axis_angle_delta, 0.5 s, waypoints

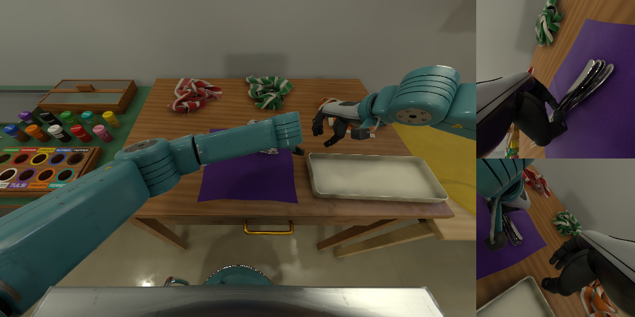R 493 -234 927, 0 0 -100, 94 34 0, 28, tips 15 25 124, 21 68 125, 4 68 125. L 531 -22 839, -2 43 -90, -100 -8 -2, 0, tips 18 -35 106, 19 -53 108, 6 -45 63. Base. Head 0 55. Camera 165 0 1291, 57 0 -82, 0 -100 0

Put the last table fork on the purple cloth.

right position: 0.0 -0.1 0.0; gripper: 2.6; thumb: 0.0 0.0 0.0; index: 0.0 -0.1 0.0; middle: 0.0 0.0 0.0
left position: 0.0 0.0 0.1; gripper: 0.5; thumb: 0.0 0.5 -0.1; index: 0.0 -0.6 0.0; middle: 0.0 0.0 0.1
base: 0.0 0.0 0.0
